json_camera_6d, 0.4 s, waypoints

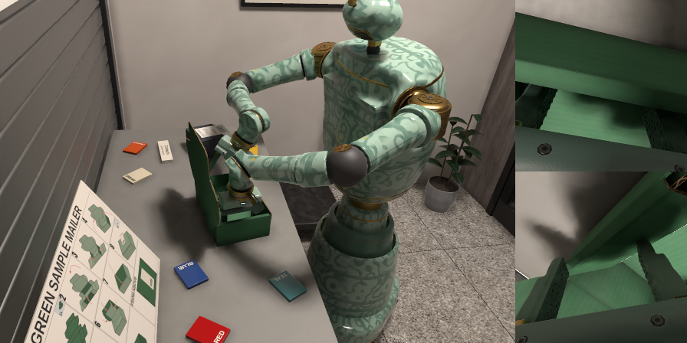R -119 16 1290, -53 77 36, 82 57 -2, 66. L -54 159 1194, -6 82 57, -93 15 -32, 75. Base. Camera 790, 5 -84 -53
{"right": {"position": [-0.119, 0.016, 1.290], "rotation": [0.225, -0.283, 0.932, 0.818, 0.574, -0.023], "gripper": 0.066}, "left": {"position": [-0.054, 0.159, 1.194], "rotation": [0.351, 0.555, -0.754, -0.934, 0.154, -0.322], "gripper": 0.075}, "base": [0.000, 0.000, 0.000]}

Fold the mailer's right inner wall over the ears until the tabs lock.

{"right": {"position": [-0.120, 0.042, 1.273], "rotation": [-0.340, -0.568, 0.749, 0.813, 0.222, 0.537], "gripper": 0.066}, "left": {"position": [-0.054, 0.167, 1.201], "rotation": [0.349, 0.563, -0.749, -0.935, 0.160, -0.316], "gripper": 0.075}, "base": [0.000, 0.000, 0.000]}
